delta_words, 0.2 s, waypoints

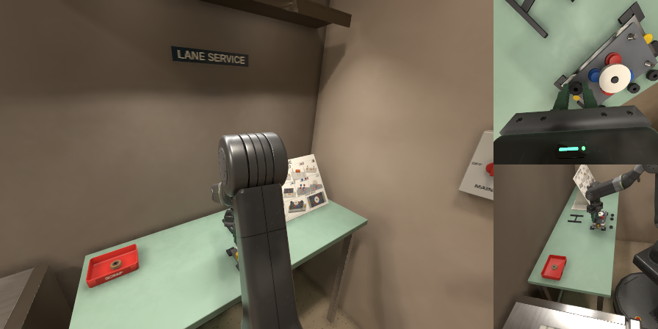R -26 545 607, 0 100 0, 99 0 -15, 24. Base. Camera 606, 0 35 94, 100 0 0

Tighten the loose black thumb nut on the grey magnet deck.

R right 1 away 1 cw 29 close 24 B500500500
